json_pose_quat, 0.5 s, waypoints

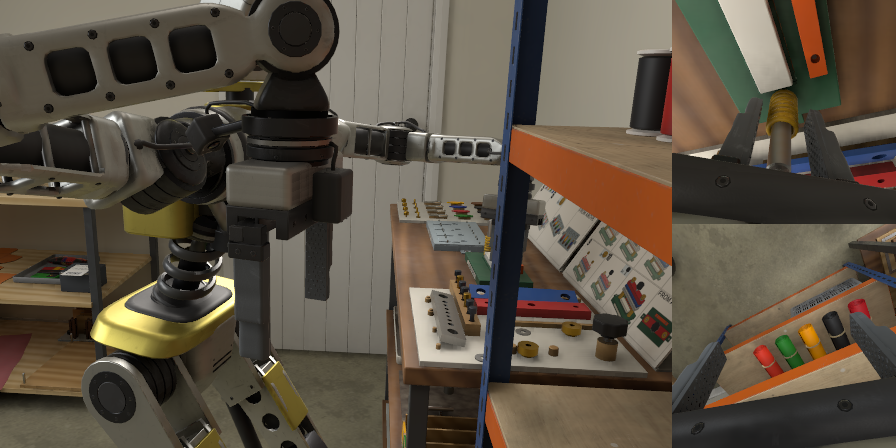R 291 -391 221, 0 0 -100, 0 100 0, 110. L 423 378 58, -4 -15 -99, 96 -26 0, 38. Base. Camera 464 -788 399, -31 92 -24, 94 33 2
{"right": {"position": [0.291, -0.391, 0.221], "rotation": [0.000, 0.000, 1.000, 0.000], "gripper": 0.110}, "left": {"position": [0.423, 0.378, 0.058], "rotation": [0.048, 0.792, 0.605, -0.062], "gripper": 0.038}, "base": [0.000, 0.000, 0.000]}

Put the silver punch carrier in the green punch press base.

{"left": {"position": [0.423, 0.380, 0.080]}}
